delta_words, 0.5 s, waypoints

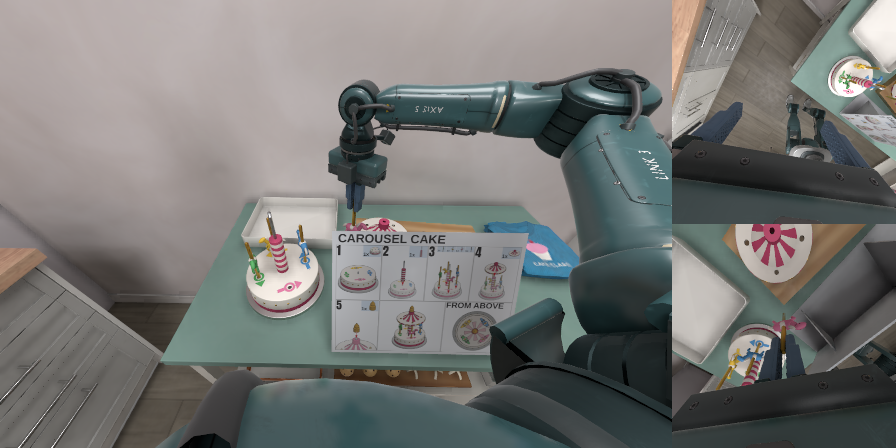R 42 302 415, 1 100 -1, 80 -1 -60, 7. L -453 19 196, 0 100 0, 93 0 37, 110. Base. Head -22 41. Camera 557, 0 66 75, 100 0 0

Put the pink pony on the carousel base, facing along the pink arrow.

R left 115 down 7 near 60 ccw 43 close 1 L right 0 B500500500
